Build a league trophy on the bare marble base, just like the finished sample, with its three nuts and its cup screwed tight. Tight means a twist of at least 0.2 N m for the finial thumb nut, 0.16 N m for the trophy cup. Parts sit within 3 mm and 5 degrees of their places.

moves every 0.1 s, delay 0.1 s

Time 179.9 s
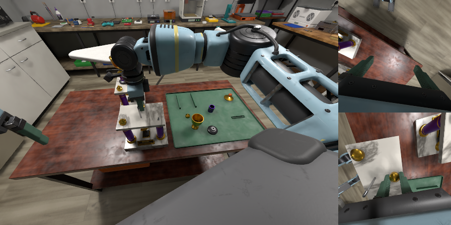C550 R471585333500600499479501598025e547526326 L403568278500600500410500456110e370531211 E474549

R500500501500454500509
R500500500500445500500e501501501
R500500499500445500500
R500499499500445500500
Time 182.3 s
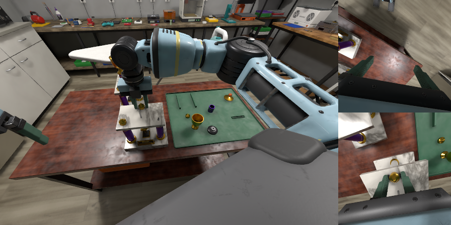C550 R471585333500600500594500533034e547533327 L403568278500600500410500456110e370531211 E474549

R500500500500445500500
R500500500500445500500
R500500500500453500485
R500500500500491500500e500498500
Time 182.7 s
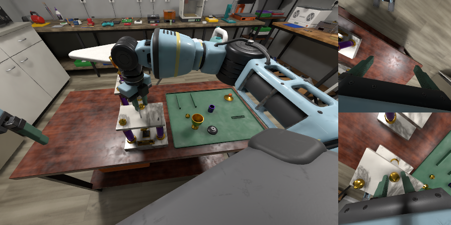C550 R471585333500600500540500592034e547534327 L403568278500600500410500456110e370531211 E474549

R500500500500532500500
R500500500500552500500
R500500501500556500500e499498500
R500500501500556500493
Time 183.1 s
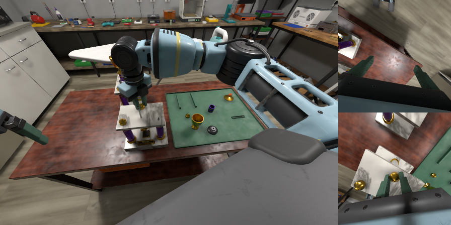C550 R471585333500600500577500564025e547533327 L403568278500600500410500456110e370531211 E474549

R500500501500555500500e500498500
R500500501500555500504
R500500501500556500500e500497500
R500500501500555500500
